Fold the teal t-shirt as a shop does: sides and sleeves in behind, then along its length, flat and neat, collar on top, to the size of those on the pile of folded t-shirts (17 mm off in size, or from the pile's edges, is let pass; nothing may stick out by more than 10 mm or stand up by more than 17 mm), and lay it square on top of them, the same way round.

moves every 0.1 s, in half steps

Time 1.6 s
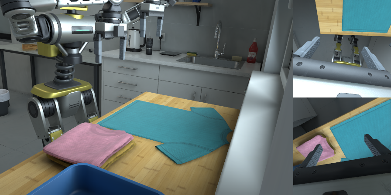C518 R469540473500600500559500581110e409495434 L505521527500600500441500419110e514481597

hold
B500500496
B500500486
B500500473
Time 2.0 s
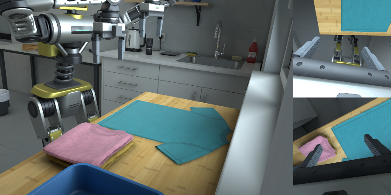C518 R467540472500600500561500579110e407495434 L504521524500600500439500421110e515481595

B500500460
R498500499 L500500497 B500500448
R498500499 B500500439
L498500499 B500500433
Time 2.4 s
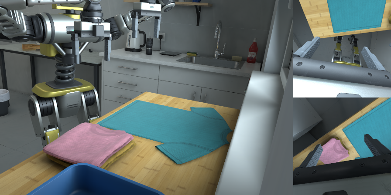C518 R452540463500600500574500568110e389495435 L498521508500600500427500432110e520481578

R498500499 B500500429
B500500427
B500500428
B500500432
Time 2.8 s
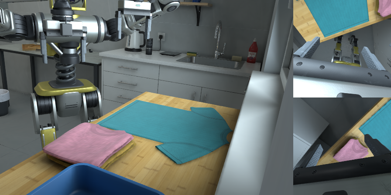C518 R431540455500600500587500550110e363495442 L486521489500600500413500450110e523481552

L500500500 B500500439
B500500447
B500500458
R502500501 B500500470
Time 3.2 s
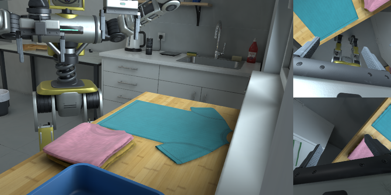C518 R416540452500600500593500536110e346495451 L475520478500600500407500464110e521481533

L502500501 B500500484
R503500500 L503500503 B503500495
R503500500 B514500500
B530500501
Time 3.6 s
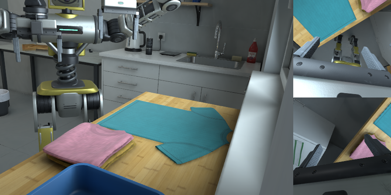C518 R416539449500600500594500535110e344495451 L475520474500600499406500465110e522481528

B544500500
B552500500
B552500500
B546500500
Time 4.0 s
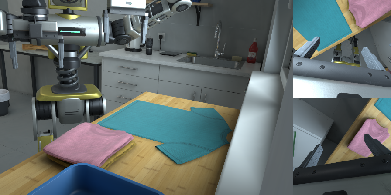C518 R424540427500600500594500535110e351495431 L483521452500600500406500465110e529481508

B535500499
B519500499
B505500503
B498500511
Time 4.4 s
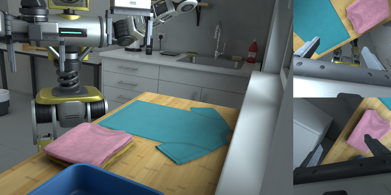C518 R427540421500600500594500535110e355495421 L486521446500600500406500465110e533481499

B498500521
B499500533
B500500543
R502500501 L502500501 B501500552
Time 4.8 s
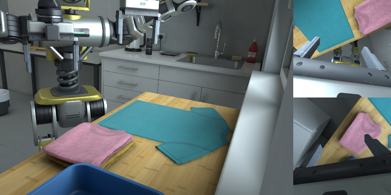C518 R438540423500600500589500545110e365495416 L494521454500600500411500455110e534481510

B501500560
R503500500 L502500501 B500500567
B500500572
B500500575
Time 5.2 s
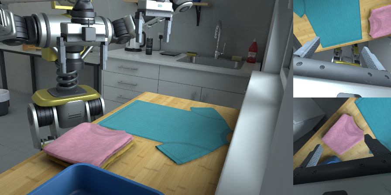C518 R458540429500600500578500563110e387495408 L507520472500600500422500437110e534481534

B500500576
R500500500 B500500576
B500500575
B500500571
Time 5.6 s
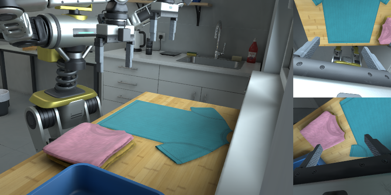C518 R479540441500600500561500579110e415495403 L516520494500600500439500421110e528481560

B500500565
B500500559
B500500551
R498500499 B500500542
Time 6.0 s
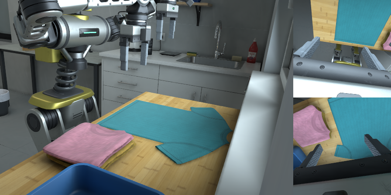C518 R492540452500600500546500589110e437495405 L519520511500600500454500411110e519481580

B500500531
B500500520
L500500497 B500500509
R498500499
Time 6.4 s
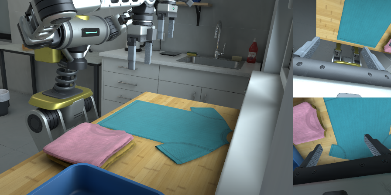C518 R495540456500600500542500591110e445495406 L520520516500600500458500409110e515481586

hold
hold
hold
R501504521500500500460 L516512500500500500460
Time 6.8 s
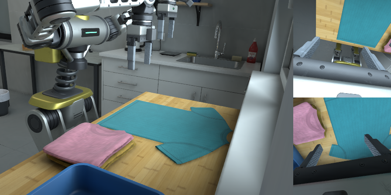C518 R495540456500600500542500591110e444495406 L520521516500600500458500409110e515481586

R499508543500500500460 L531524499498500499460
R501512557500500500460 L543534501498500499460
R500516561500500500460 L546536501500500497466
R500520564500500500466 L547540499500500497500
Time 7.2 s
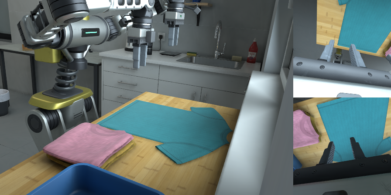C518 R495543469500600500542500591036e451494411 L529528516501600500458500409040e517485586

R500522567 L550544499
R501526570 L551550500500500497500
R499530571e540498543 L552552498498500496500
R499534571e541500545 L551554497
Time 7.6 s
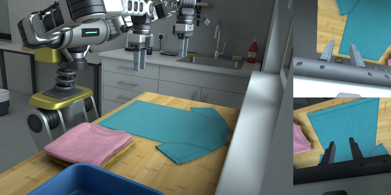C518 R495549485500600500542500591036e460494420 L540539515503600499458500409040e520491586

R501538570e539506547 L551558497
R500542567 L551562497500500497500e510522490
R499542566 L549564496
R500544564 L545562495
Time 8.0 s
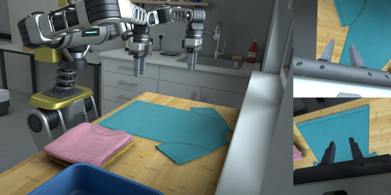C518 R495558500500600500542500591036e469496431 L551553515504600499458500409040e523497583

R500548561 L542564495498500499500
R501548557 L541564494
R499548553 L539564493
R500550548 L536564493
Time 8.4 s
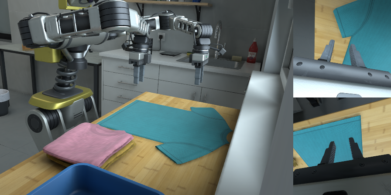C518 R494569512500600500542501591036e475501442 L560567513504600498458500409040e526504579

R501552544 L531564494
R499554540 L528562494
R500554536 L526558493
R501554531 L522556495
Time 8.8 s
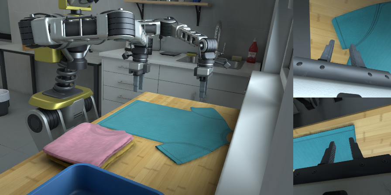C518 R494581520500600500542500591036e479508451 L566581512504600498458500409040e527511574

R500552526 L519554495
R500548523 L517548495
R501540518 L512540494e501516483
R500524510 L507524498
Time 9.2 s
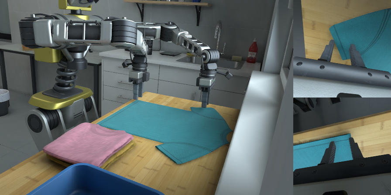C518 R494591525500600500542500591036e481514457 L570591511504600498458500409040e528517570

hold
hold
hold
R500504500 L500504500
R500508500 L498508499
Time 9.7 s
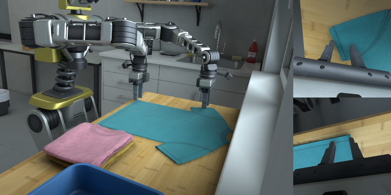C518 R494591525500600500542500591036e481515457 L570591511504600498458500409040e528517569

R500512500 L500510497
R500512500 L500512497
R500510500 L498512499
R500508500 L498510499
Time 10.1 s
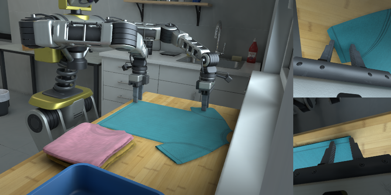C518 R494594525500600500542500591036e481516458 L570594511504600498458500409040e528519569

R500506500
hold
hold
R500502500 L500502500
R500504500 L500504500
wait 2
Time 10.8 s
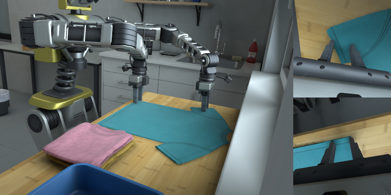C518 R494595525500600500542500591036e481517458 L569594510504600498458500409040e528519569

R498504496500500500490 L498504496500502500490
R497504495500500500490 L496504492500502500490
L498504493500500500500
R500504497
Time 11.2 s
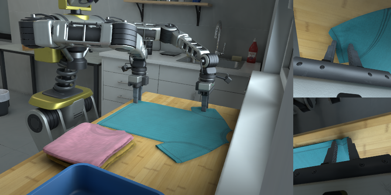C518 R494595525500600500542500591026e481517458 L569595509505600498458500409030e528519568

hold
R500504497500500500503
hold
hold
hold
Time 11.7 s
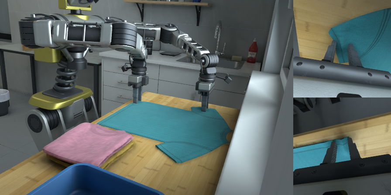C518 R494595525500600500542500591029e481517457 L569595509505600498458500409030e528519568

R498504496500500500490 L498504496500500500490
R496504492500500500490 L495504493500500500490
L497504495
L500504497500500500503
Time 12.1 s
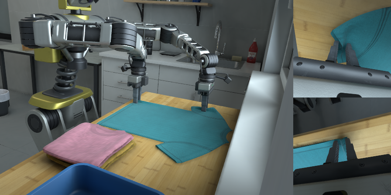C518 R493595524500600500542500591019e481516456 L569595509505600498458500409020e528519567

hold
L500504500
hold
R500504497500500500503
hold
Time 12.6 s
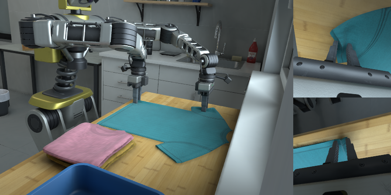C518 R493595524500600500542500591021e481516456 L569595508505600498458500409023e528519567

hold
R501504498
R501504498500500500490 L500504500500500500490
R499504494500500500490 L498504496
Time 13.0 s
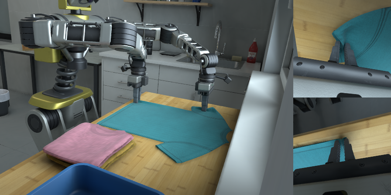C518 R493595523500600500542500591012e481516456 L569595508505600498458500409013e528519567

R498504493 L498504493
R499504494
L498504499
hold
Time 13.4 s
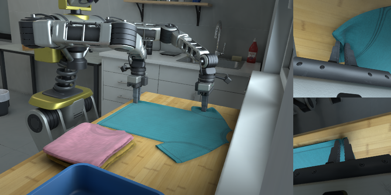C518 R493595523500600500542500591011e481516456 L568595508505600498458500409013e528519567

R500504497500500500503
hold
R500504497500500500497
hold
hold
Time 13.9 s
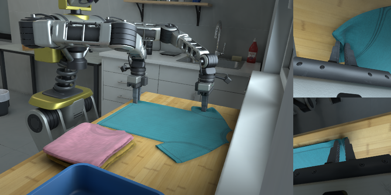C518 R493595523500600501542499591014e481516455 L568595508505600498458500409013e528519567

R499504494497500500490 L498504496499500502487
R498504493 L498504493
R498504493500500500500 L498504496
hold
